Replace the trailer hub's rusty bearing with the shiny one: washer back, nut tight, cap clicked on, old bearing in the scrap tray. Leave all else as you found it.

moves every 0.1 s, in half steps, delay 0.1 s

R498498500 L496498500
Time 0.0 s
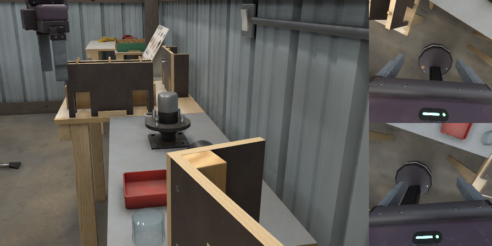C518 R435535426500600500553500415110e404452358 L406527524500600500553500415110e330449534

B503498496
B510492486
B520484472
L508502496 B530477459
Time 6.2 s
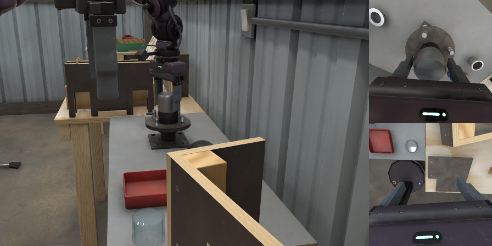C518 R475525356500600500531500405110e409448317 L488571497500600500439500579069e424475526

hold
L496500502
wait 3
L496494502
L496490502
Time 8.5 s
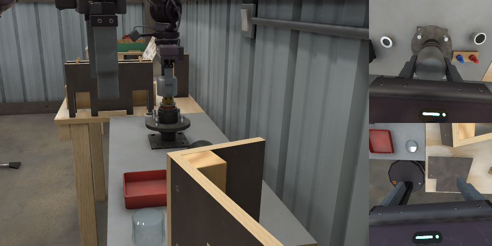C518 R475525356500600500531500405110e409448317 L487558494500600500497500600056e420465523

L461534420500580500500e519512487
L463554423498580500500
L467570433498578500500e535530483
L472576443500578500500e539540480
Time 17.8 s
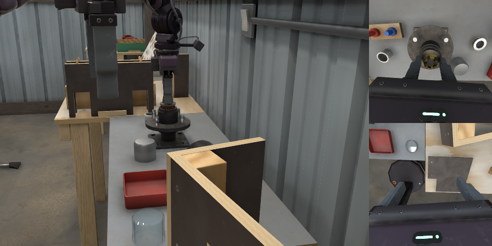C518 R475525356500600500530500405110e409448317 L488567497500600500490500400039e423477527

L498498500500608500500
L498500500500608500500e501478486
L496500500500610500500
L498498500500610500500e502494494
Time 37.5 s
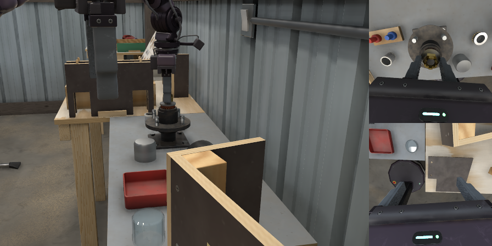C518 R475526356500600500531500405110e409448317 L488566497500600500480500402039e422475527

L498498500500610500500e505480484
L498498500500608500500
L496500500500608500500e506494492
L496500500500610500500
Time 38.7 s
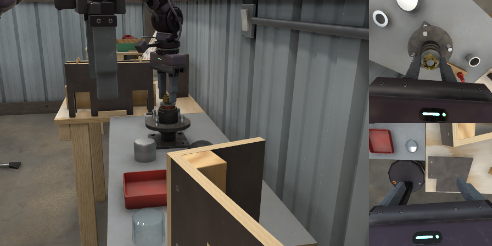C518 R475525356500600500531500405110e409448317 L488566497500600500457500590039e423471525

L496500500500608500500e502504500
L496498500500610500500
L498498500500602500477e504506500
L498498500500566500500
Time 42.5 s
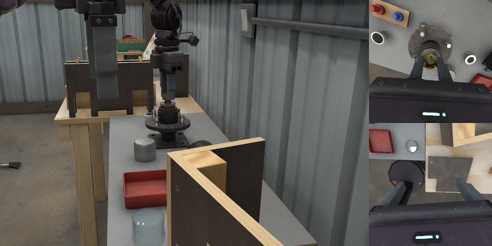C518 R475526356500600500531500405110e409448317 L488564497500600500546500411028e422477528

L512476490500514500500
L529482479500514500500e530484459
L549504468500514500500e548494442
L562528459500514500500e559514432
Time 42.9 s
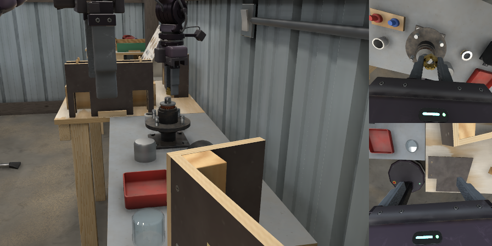C518 R474525356500600500531500405110e409448317 L494561493500600500537500407028e427475521

L564546457500514500500
L560556462500514498500
L553562466500514498500
L547568468500514498500
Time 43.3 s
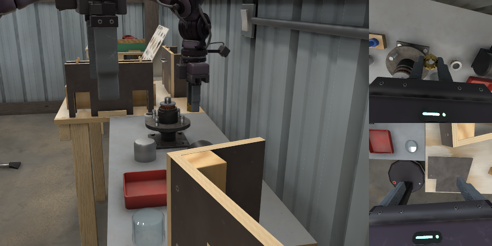C518 R475526356500600500531500405110e409448317 L508573484499600500526500403028e439483506

L537570474500514498500
L529570481500516498500
L520564489500514498500
L508554494500514498500
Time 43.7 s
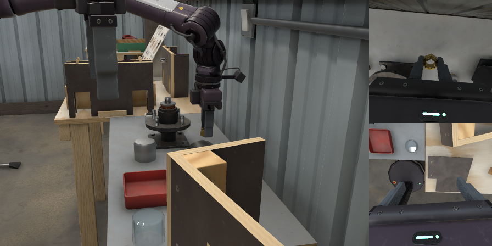C518 R475526356500600500531500405110e409448317 L516589479500600500515500401028e445494495

L500542500500514500500e507544476
L498532502500512500500
L496518502500508500500
L496506502500504500513
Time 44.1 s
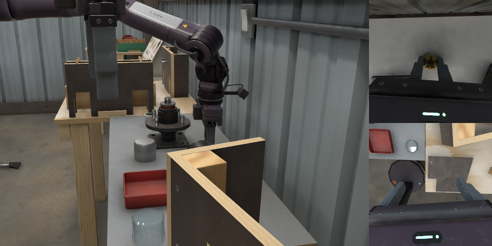C518 R475526356500600500531500405110e409448317 L517597479500600500506500400028e446500492

L496502502
hold
hold
hold
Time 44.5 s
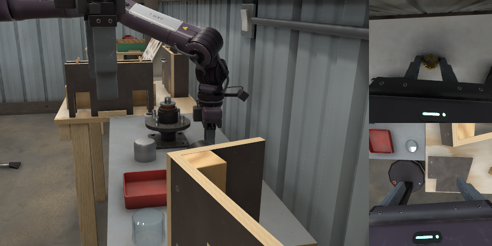C518 R475526356500600500531500405110e409448317 L517597479500600500506500400041e446501492

hold
hold
hold
L494498502
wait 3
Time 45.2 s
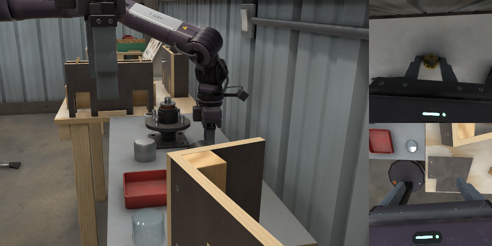C518 R475526356500600500531500405110e409448317 L516597479500600500506500400041e446501492

L494478500500504498500
L494456502500508498517
L486438509500508500500
L475428515500510502500
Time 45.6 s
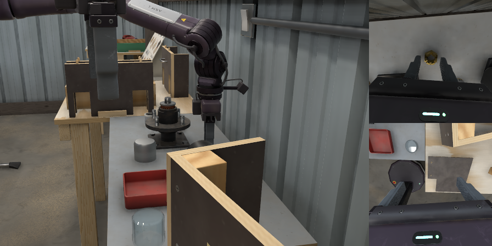C518 R475526356500600500531500405110e409448317 L515589480500600500501500400041e445495496

L459422526500510500500
L445424534500510500500
L436430541498510500500e457444568
L432436543498510502500
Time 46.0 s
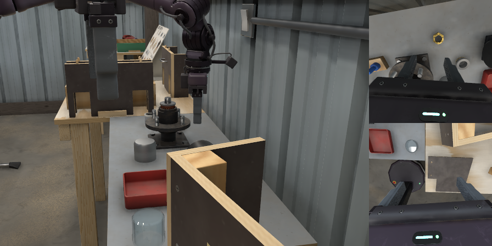C518 R475525356500600500531500405110e409448317 L505572486501600500493500400058e437482511

L430444543500508502500
L432456541500508500500
L440476538500510500500
L451496530500510502500
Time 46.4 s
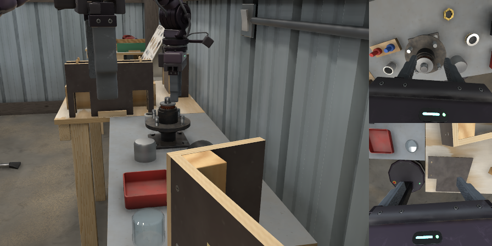C518 R475525356500600500530500405110e409448317 L491563495501600500486500401058e424475525

L473518517500510502500
L490530506500508502500
L498526500
L500512498500502500500
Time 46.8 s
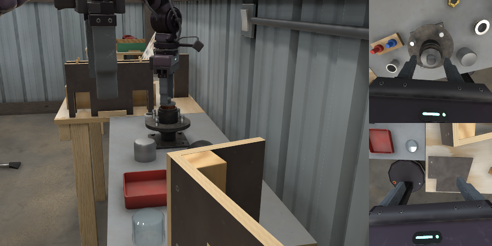C518 R475526356500600500530500405110e409448317 L488568498500600500481500402058e423477528

L498504500
hold
hold
L498498500500500500474
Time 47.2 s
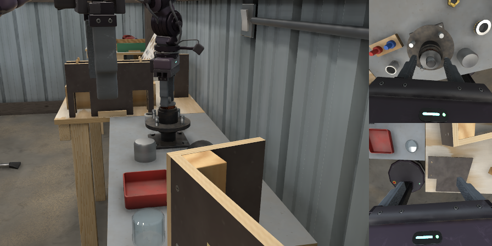C518 R475525356500600500531500405110e409448317 L488568498500600500480500402058e423478528

L498500500
hold
hold
hold
hold
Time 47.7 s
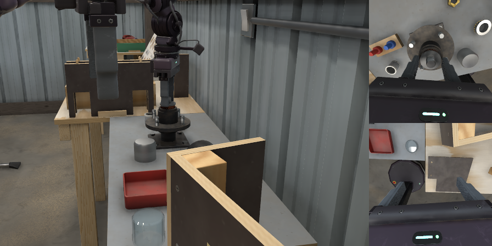C518 R475525356500600500531500405110e409448317 L488569497500600500480500402041e423478528

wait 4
L498498500
hold
hold
L498488500500504500500e502488492
L498476500500508500500
L492460502500508498500
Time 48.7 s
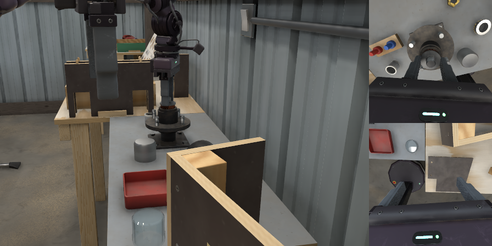C518 R475526356500600500531500405110e409448317 L488567498500600500478500402040e423475527

L482456509500508500500
L457480524500508500500
L434512539500508500500
L424540545500508500500
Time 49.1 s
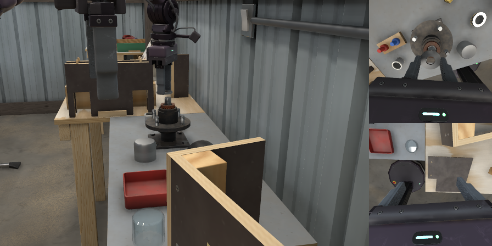C518 R475526356500600500531500405110e409448317 L482562501500600500472500404041e414474534

L428556543500508500500
L435566537500508500500e457528536
L441572532500510502500
L451572526500510500500
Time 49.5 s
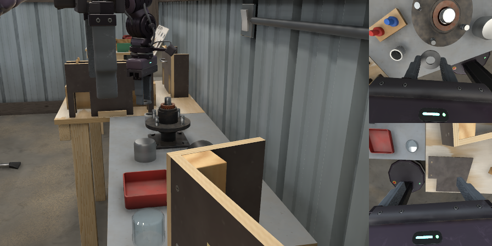C518 R475525356500600500531500405110e409448317 L466575510500600500466500406040e404481543

L461572520500508500500e483550521
L475566513500508500500e491554516
L484558509500508500500e500542508
L492544504500508500500
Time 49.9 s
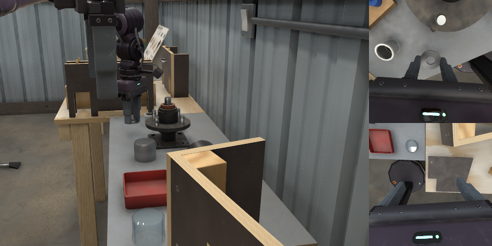C518 R475525356500600500530500405110e409448317 L459590514499600500459499409040e401491546

L498532500500508498500
L498518498e504518500
L498506498500500500517e504518500
L498502500500500500500
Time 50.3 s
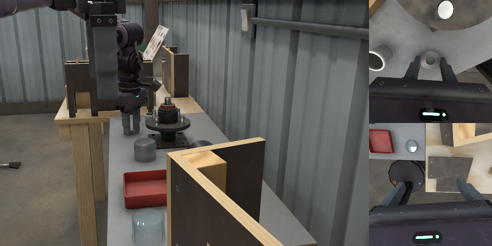C518 R475526356500600500531500405110e409448317 L459597514500600500456500410040e401495547

hold
hold
hold
hold
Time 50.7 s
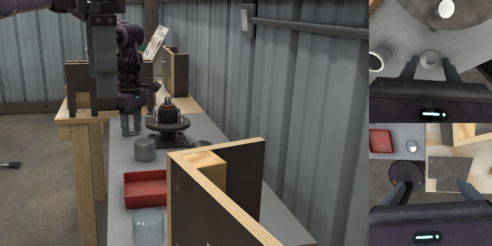C518 R475525356500600500531500405110e409448317 L459597514500600500455500410057e401495547

hold
hold
L500478498500498500495
L504456496
L514440491500496500500
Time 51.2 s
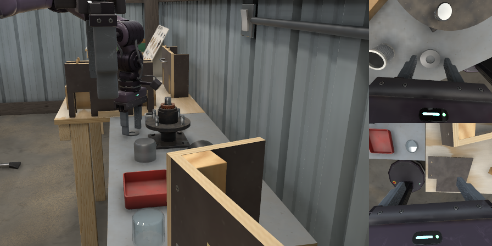C518 R475525356500600500531500405110e409448317 L460593514500600500456500410057e400494547

L525430483
L541426474502496500500
L553424468e551452466
L558428462500496500500e556442456
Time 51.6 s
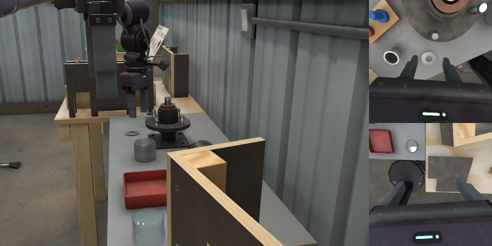C518 R475525356500600500530500405110e410448317 L468577509500600500459500409052e406487543

L562432461500496500500e556444450
L564442461500496500500e558452444
L562452461500496500500e556466444
L549480468e548488454
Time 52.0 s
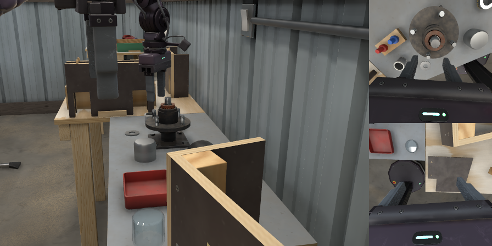C518 R475525356500600500531500405110e409448317 L483564500500600500462500408052e418476531

L533510479500496500500
L516528491
L504532500500498498500
L498524502
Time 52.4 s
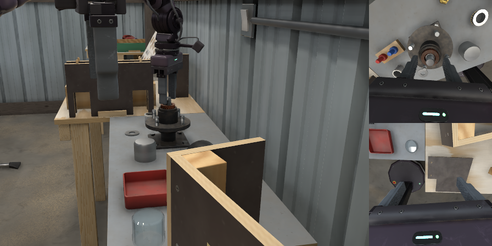C518 R475526356500600500531500405110e409448317 L488569497500600500464500407052e423478528

L496512500
hold
L498502500
L498500500500498500475
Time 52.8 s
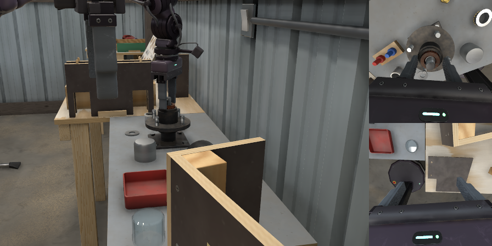C518 R475525356500600500531500405110e409448317 L488570497500600500464500407052e423479528

hold
hold
hold
hold
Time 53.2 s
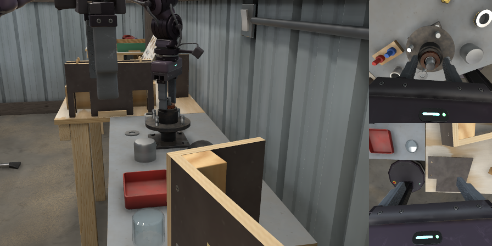C518 R475525356500600500531500405110e409448317 L488571497500600500465500406043e424479528

hold
hold
hold
L498488500
L498474500500498500500
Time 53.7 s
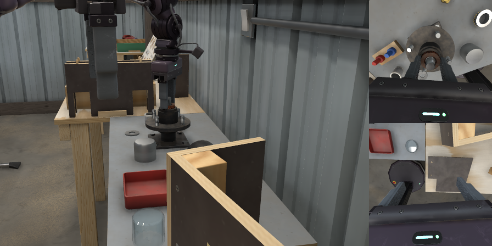C518 R475526356500600500531500405110e409448317 L488570497500600500465500406040e423479528

L498456500498496500500
L496444494500496500500e494466488
L493454464500496500500e503460474
L489474430500496500500e517474467
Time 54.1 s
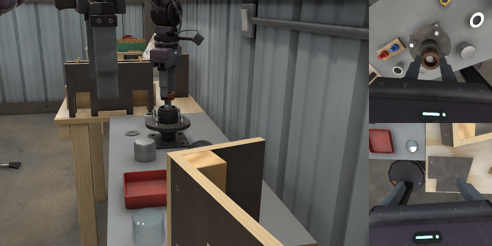C518 R475525356500600500531500405110e409448317 L487560494500600500468500405040e422473526

L488496408500496500500e531494463
L490510400500496500500e536504460
L488520400e540510454
L486520400498496500500e540512450
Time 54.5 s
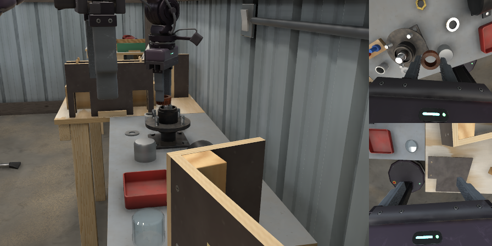C518 R475526356500600500530500405110e409448317 L485562473500600500470500405040e429472517

L484522401498496500500e540516448
L486524400500496500500e540518442
L486528402500496500500e539520436
L488528402e535520435
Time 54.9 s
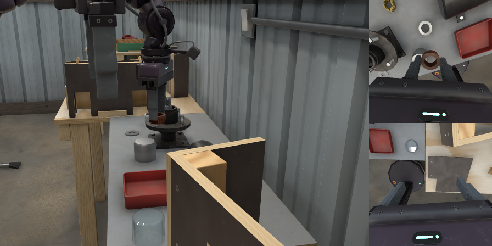C518 R475526356500600500531500405110e409448317 L483567450499600500473500404040e438476505

L488530404498496498500e533524431
L486534406e529528429
L489534416500496500500e523528429
L491532428500496500500e517526437
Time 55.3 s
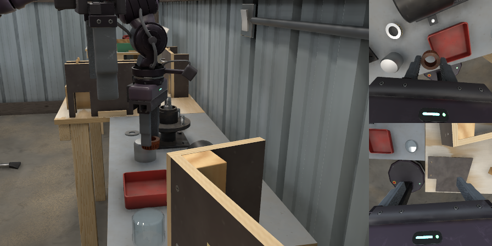C518 R475526356500600500531500405110e409448317 L481575430500600500476500403040e444481489

L492530442498496498500
L492530456498496498500
L495526474
L496522490500500500500
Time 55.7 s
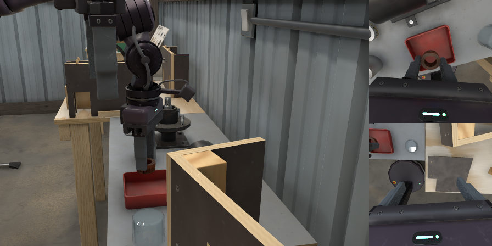C518 R475526356500600500531500405110e409448317 L480582419500600500478500402040e446486481

L496512498
hold
hold
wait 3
L500498504
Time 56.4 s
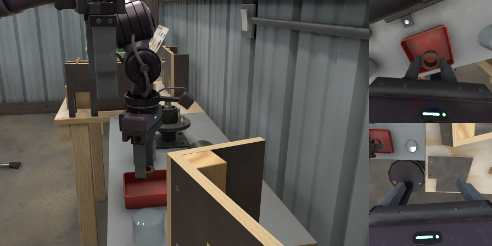C518 R475526356500600500531500405110e409448317 L479584419500600500478500402040e446487480

hold
hold
hold
L496508502
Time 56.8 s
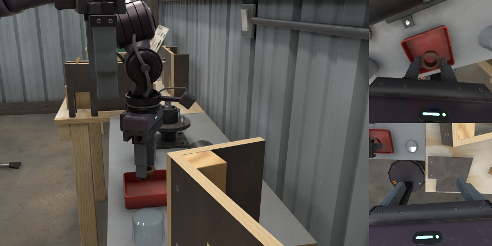C518 R475526356500600500531500405110e409448317 L480584419500600500478500402040e446487480

L496518502
L498528502
L498532500
L498528500
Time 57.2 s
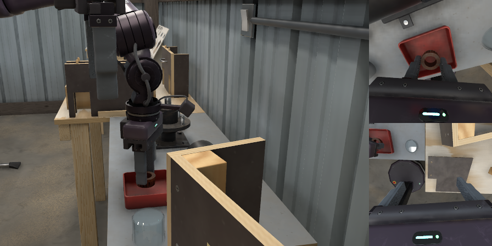C518 R475526356500600500531500405110e409448317 L479590419500600500478500402040e447491479

L498520502
L496512502
L496504502500500500513
L498500502
